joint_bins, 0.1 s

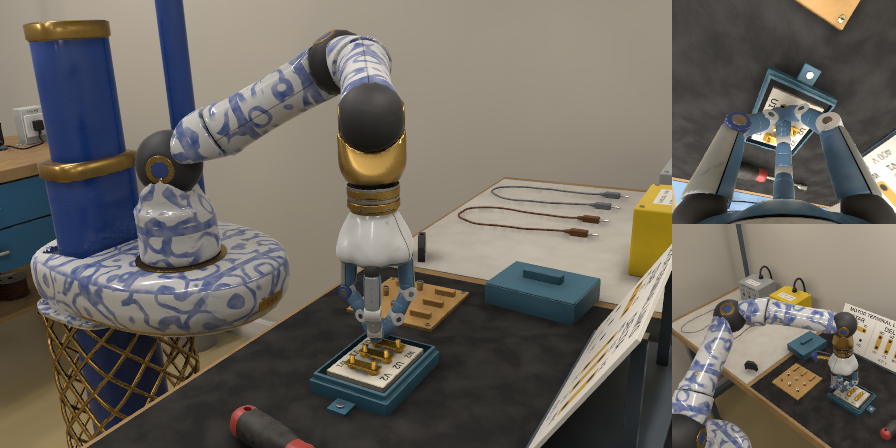R joints -31 62 -80 92 61 80 -51, 540 -128 48, 0 -1 -100, 100 -8 0, 0, tips 0 -6 144, 7 3 145, -6 3 145. Torso joints 424. Base. Camera 900 -714 402, -55 78 -31, 83 56 -5

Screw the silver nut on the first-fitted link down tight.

127 132 123 128 131 132 167 0 128 128 128 128 128 128 128 128 128 127 128 128 128
